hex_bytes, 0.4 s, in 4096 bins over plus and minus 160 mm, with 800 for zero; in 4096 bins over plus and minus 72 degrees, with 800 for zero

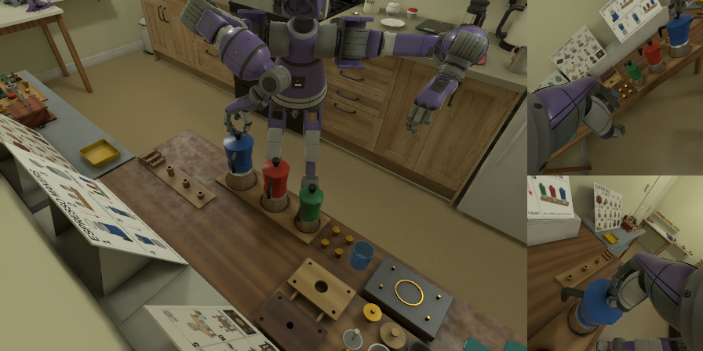R -82 601 818, -6 100 -2, -91 -5 40, 17, tips 15 30 124, 24 63 125, 6 61 125, -10 43 56. L 440 527 758, 0 100 0, 71 0 70, 34, tips 15 -22 124, 24 -71 125, 6 -72 126, -10 -40 66. Base. Camera 832, 0 70 72, 100 0 0

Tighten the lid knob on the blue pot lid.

7FB80380280A80A764C288017AF8068038468037FF83A804800800800800800800800800800A39800800800800800800800800800800800800800800800
